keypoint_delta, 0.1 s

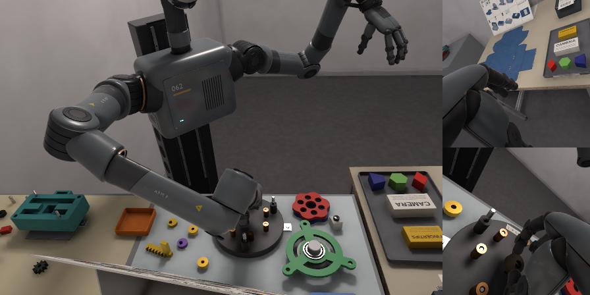R -8 615 541, 2 100 -1, 25 1 97, 11, tips 17 27 108, 25 64 109, 6 45 64, -14 42 57. L 437 382 934, 0 100 0, -52 0 85, 96, tips 17 13 122, 29 -106 123, 6 -107 125, -18 -107 121. Base. Camera 663, -7 58 81, 99 12 0

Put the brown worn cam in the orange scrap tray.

R500481500501500504499500495t501501499i500496498m500500502r500500501 L500500500 B500500500
